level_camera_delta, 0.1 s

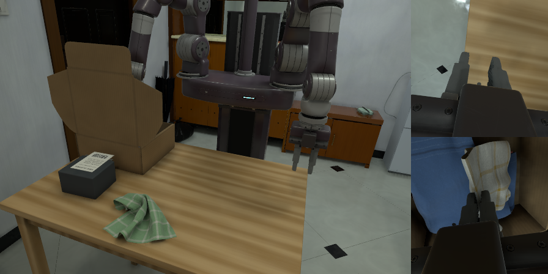R -285 402 977, -22 97 9, -91 -24 34, 7. L 284 375 666, 0 100 0, -93 0 36, 30. Base. Camera 510, 2 41 91, 100 -4 0

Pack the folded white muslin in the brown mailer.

R514510494501500503499 L500500500500500500500 B500500500
